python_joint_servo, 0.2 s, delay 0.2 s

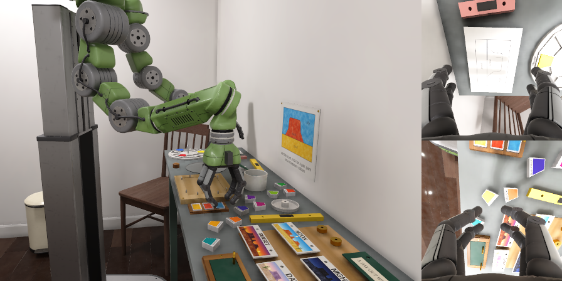R joints 30 -16 59 64 129 136 80, 426 -397 97, 0 0 -100, 94 33 0, 32, tips 18 -24 146, 18 25 147, -18 25 147, -18 -24 147. L joints 34 21 22 61 48 -132 23, 502 482 87, 0 0 -100, -99 -15 0, 126, tips 18 78 144, 18 -78 144, -18 -78 144, -18 78 144. Torso joints 767. Base. Camera 381 -1184 413, 2 98 -20, 100 -2 1
right.servo_j([0.526, -0.284, 1.036, 1.118, 2.251, 2.373, 1.391])
right.gripper.move(0.032)
right.move_thumb(0.018, -0.024, 0.146)
right.move_index(0.018, 0.025, 0.147)
right.move_middle(-0.018, 0.025, 0.147)
right.move_ring(-0.018, -0.024, 0.147)
left.servo_j([0.597, 0.373, 0.378, 1.073, 0.844, -2.296, 0.399])
left.gripper.move(0.126)
left.move_thumb(0.018, 0.078, 0.144)
left.move_index(0.018, -0.078, 0.144)
left.move_middle(-0.018, -0.078, 0.144)
left.move_ring(-0.018, 0.078, 0.144)
torso.move(0.767)
base.move(0.000, 0.000, 0.000)

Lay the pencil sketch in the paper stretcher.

right.gripper.move(0.033)
right.move_index(0.018, 0.024, 0.146)
right.move_middle(-0.018, 0.024, 0.146)
right.move_ring(-0.018, -0.024, 0.146)
left.servo_j([0.595, 0.396, 0.279, 1.037, 0.731, -2.115, 0.287])
